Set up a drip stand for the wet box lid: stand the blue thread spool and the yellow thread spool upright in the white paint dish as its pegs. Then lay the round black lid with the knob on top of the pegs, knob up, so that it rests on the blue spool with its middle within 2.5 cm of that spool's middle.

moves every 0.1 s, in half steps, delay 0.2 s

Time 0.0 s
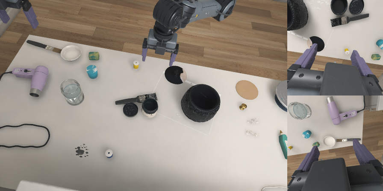C561 R400628387500600500401500516094e397537456 L523648371500600500401500515094e586625428

hold
B500501503
B499502512
B497504525
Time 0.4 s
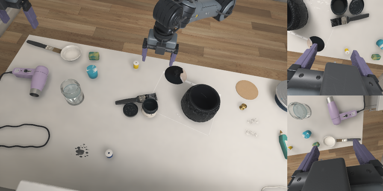C561 R400628387500600500401500515094e397537456 L524648371500600500401500515094e586625429

B496506537
B495508547
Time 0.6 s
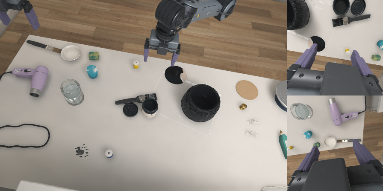C561 R404628382500600500401500512094e398537451 L528648370500600500401500512094e588625430

B494509556
B493510564
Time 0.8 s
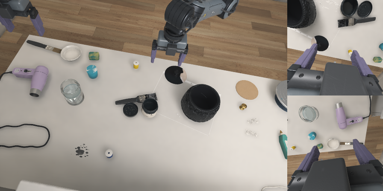C561 R412628373500600500400500505094e402537442 L537648370500600500400500505094e593625434

B493511569
B492512573
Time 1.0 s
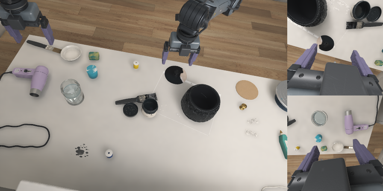C561 R424628362500600500400500495094e407537429 L549648371500600500400500495094e598625441

B492513575
B492512575
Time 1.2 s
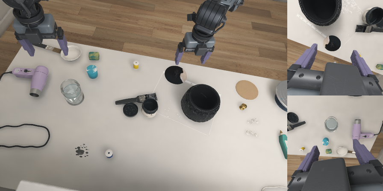C561 R440628350500600500401500484094e415537415 L562648373500600500401500483094e603625448

B492512573
B492511568
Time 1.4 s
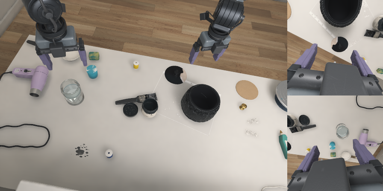C561 R458628340500600500404500472094e425537402 L576648378500600500404500472094e608625457

B493510561
B494508554
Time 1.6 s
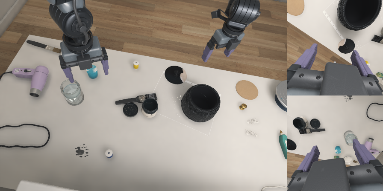C561 R474628333500600500407500462094e436537391 L588648383500600500408500462094e612625465

B495507544
B497506533
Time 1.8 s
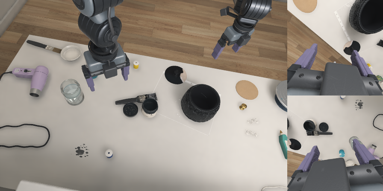C561 R488628329500600500411500454094e445537383 L598648388500600500411500454094e614625472

B498504522
B499501510
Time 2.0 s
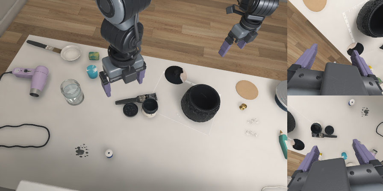C561 R497628327500600500414500449094e451537378 L603648392500600500414500449094e615625476

hold
hold
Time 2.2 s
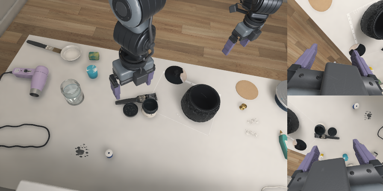C561 R501628326500600500415500448094e453537376 L605648393500600500415500448094e615625478

hold
hold
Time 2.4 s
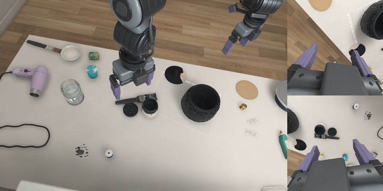C561 R500628326500600500415500448094e453537376 L604648393500600500415500448094e615625478

R493522487496504499464
R485544470492508497500e497520500
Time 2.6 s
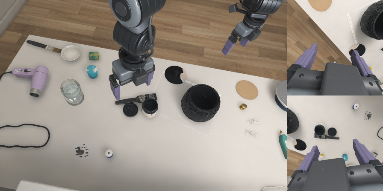C561 R500628326500600500415500448094e453537377 L605648393500600500415500448094e615625478

R479564459489512494500e499530499
R476576450486514494500e500534497 Le501500501
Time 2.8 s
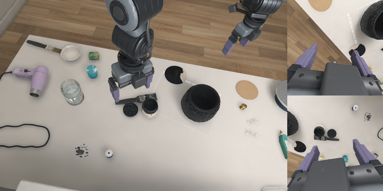C561 R498633323501600497413499450094e453539376 L605648393500600500415500448094e615625478

R472582446483514494500
R472584446483516494500
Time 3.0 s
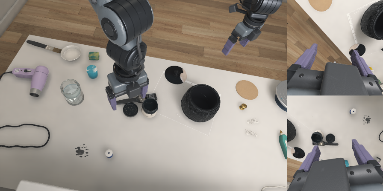C561 R496641317503600492411499455074e453542376 L605648393500600500415500448094e615625478

R473582445483516494500
R473580445482514493500
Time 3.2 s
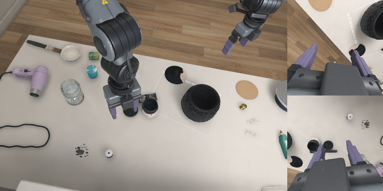C561 R493650311504599486408498461058e455545375 L605648393500600500415500448094e615625478

R473582445482514493500
R472580446483516494500
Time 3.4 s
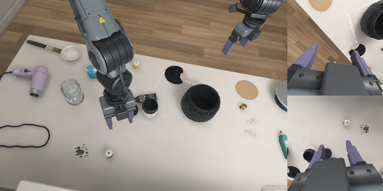C561 R490659305506598480406498466058e457548373 L605648393500600500415500448094e615625478

R475578446483516494500
R476572448484514493500
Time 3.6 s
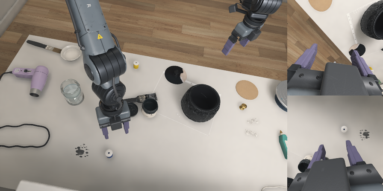C561 R487668299506596474404498472058e461552370 L605648393500600500415500448094e615625478

R479558459487510496500
R485540470490508496500
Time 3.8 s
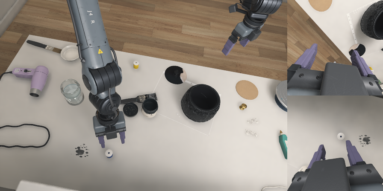C561 R484677293507595468403500477058e466558368 L605648393500600500415500448094e615625478

R493520484
hold
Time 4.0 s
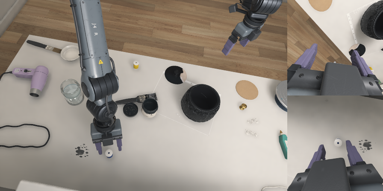C561 R482681290507593465402500480058e468562367 L605648393500600500415500448094e615625478

R500500497499500501500
hold
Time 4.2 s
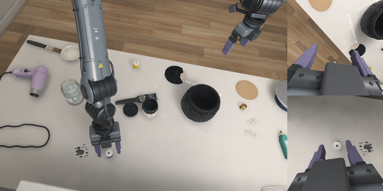C561 R482682289508593464402501481058e469563367 L605648393500600500415500448094e615625478

R500504500
R497522500
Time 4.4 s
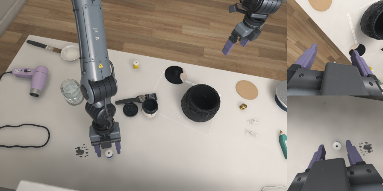C561 R482682289507593464402500481058e469563367 L605648393500600500415500448094e615625478

R496542499
R499546499
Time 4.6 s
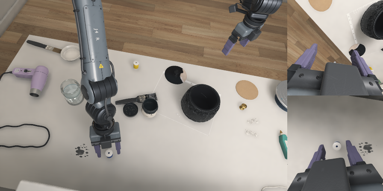C561 R481684289507593464402500481058e470565367 L605648393500600500415500448094e615625478

R500542500
R500532500
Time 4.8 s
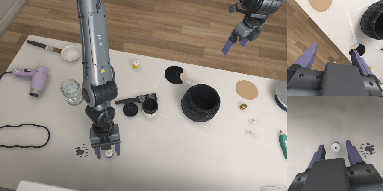C561 R481689289507593464402500481058e474570367 L605648393500600500415500448094e615625478

R500522500
hold
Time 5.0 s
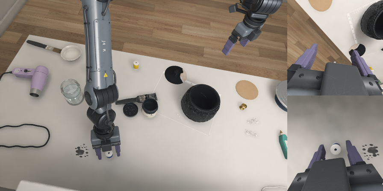C561 R481693289507593464402500481058e475572367 L605648393500600500415500448094e615625478

R500502500
hold
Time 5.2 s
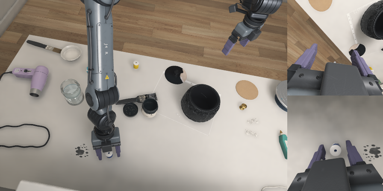C561 R481695289507593464402500481058e477575367 L605648393500600500415500448094e615625478

R500500500
R500500500500500500460
R500500500500500500460
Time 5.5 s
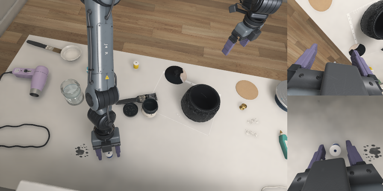C561 R481695289507593464402500481058e477575367 L605648393500600500415500448094e615625478

R500500500500500500460
hold
R500500500500500500460
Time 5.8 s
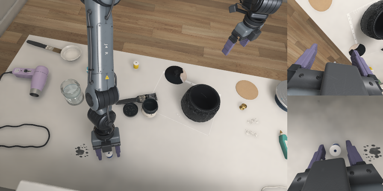C561 R481695289507593464402500481049e477575367 L605648393500600500415500448094e615625478

R500500500500500500466
hold
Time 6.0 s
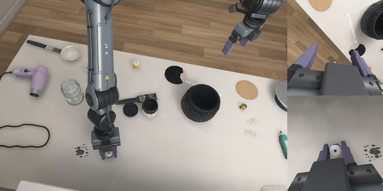C561 R481695289507593464402500481027e477575367 L605648393500600500415500448094e615625478

hold
R500496500
R501476504
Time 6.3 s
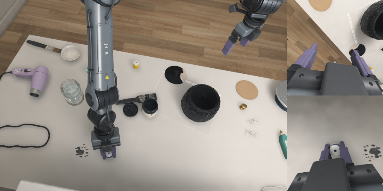C561 R481695289507593464402500481027e477575367 L605648393500600500415500448094e615625478

R499452513500498500500
R488442540500492500500
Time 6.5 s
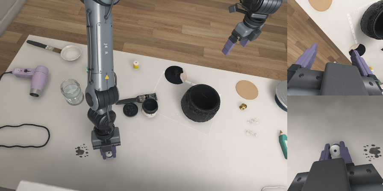C561 R482692289507593463402500481027e475572367 L605648393500600500415500448094e615625478

R483444571500486500500e414430532
R478454589501486499500e409438553
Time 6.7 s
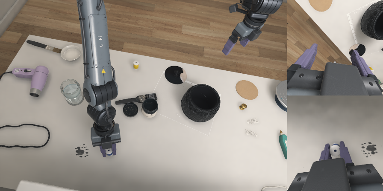C561 R481686293508593463402499478027e467565369 L605648393500600500415500448094e615625478

R475462595501486499500
R471466593500486500500
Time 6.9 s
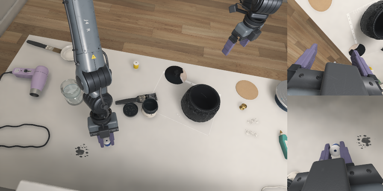C561 R478680303510593464404500473027e457558374 L605648393500600500415500448094e615625478

R468470593500486500500
R467476595501484499500
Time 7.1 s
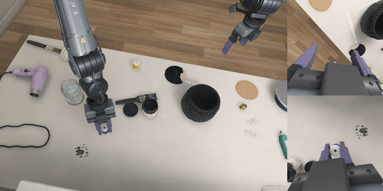C561 R475676313511593464405499468027e448553382 L605648393500600500415500448094e615625478

R466478596501484499500
R466480593500486500500
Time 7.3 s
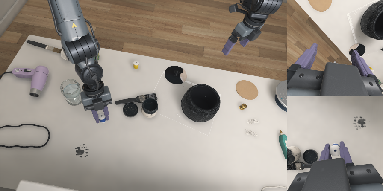C561 R471673324514593465407499462027e441550390 L605648393500600500415500448094e615625478

R464482595500486500500
R463486593501486499500e466470571
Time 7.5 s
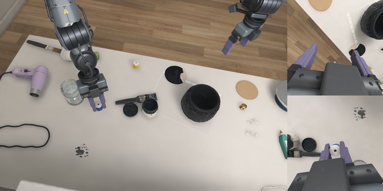C561 R467671334515593466410499457027e436546398 L605648393500600500415500448094e615625478

R461488595501486499500e473470569
R461490595500486500500e477466568
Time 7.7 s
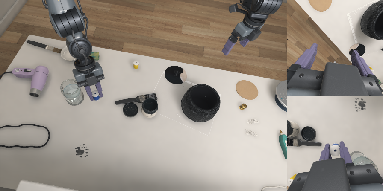C561 R464670342517593467412499453027e434544402 L605648393500600500415500448094e615625478

R460494596500486500500
R460498593500486500500
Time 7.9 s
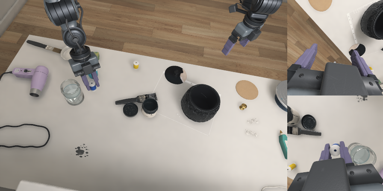C561 R459668355519593468415499448027e430539414 L605648393500600500415500448094e615625478

R457500593500486500500
R454502593501486499500e496476538
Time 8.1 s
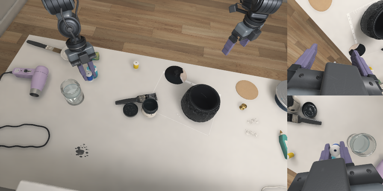C561 R454668366521593469418499443027e428535419 L605648393500600500415500448094e615624478

R454508593501486499500e496484538
R454514590500486500500e497492525
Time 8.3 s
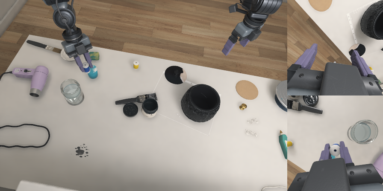C561 R449668376522593471421500439027e428532423 L605648393500600500415500448094e615625478

R454516585500486500500e499498513
R466514562500490500500e499504507
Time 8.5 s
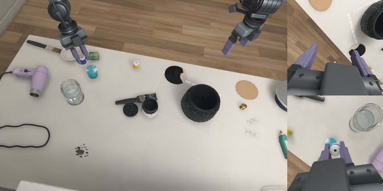C561 R444669386524593472425500434027e427531426 L605648393500600500415500448094e615625478

R476514538500494500500e500506492
R483512525500496500500e507506451
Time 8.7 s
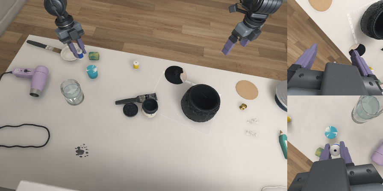C561 R440671394525593473428500431027e427531427 L605648393500600500415500448094e615625478

R480510523499496501500e519510405
R483512525500496500500e526522395
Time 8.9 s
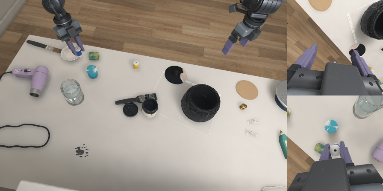C561 R438672397526593473429500430027e428532423 L605648393500600500415500448094e615625478

R487514530500496500500e523536421
R480524534500494500500e524558431
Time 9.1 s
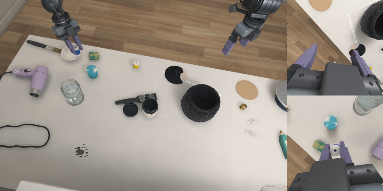C561 R436673399526593474430499429027e429533416 L605648393500600500415500448094e615625478

R469532539500492500500e527586434
R467538541500490500500e526600452
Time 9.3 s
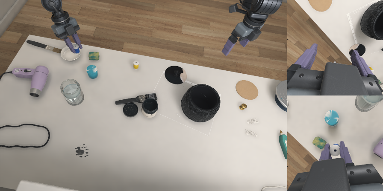C561 R434676403527593475432500427027e433540403 L605648393500600500415500448094e615625478

R470540535500492500500e523596475
R474540528500494500500e516582496
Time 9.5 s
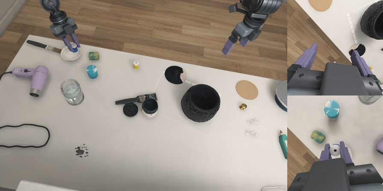C561 R430680408528593476435500424027e437551398 L605648393500600500415500448094e615625478

R484524515499496501500
hold
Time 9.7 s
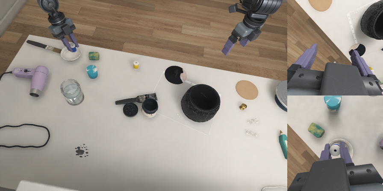C561 R427685411529593477437500423027e439561397 L605648393500600500415500448094e615625478

hold
hold
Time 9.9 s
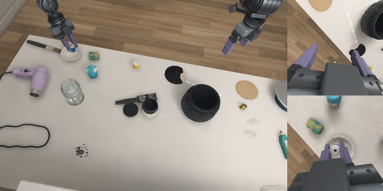C561 R426685412528593476437500422027e439562397 L605648393500600500415500448094e615625478

R499518504
R499534507500500497500e506542511
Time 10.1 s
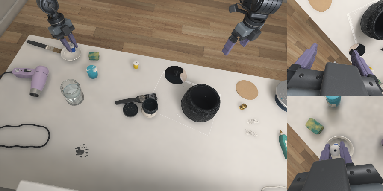C561 R426685412528593476437499422027e439562397 L605648393500600500415500448094e615625477

R501536507e503536517
R499528504e501524516
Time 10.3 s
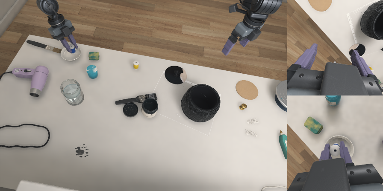C561 R426689412529593477437500422027e440567398 L605648393500600500415500448094e615625477

R499520501e500514511
R500510500500500500516e499504507
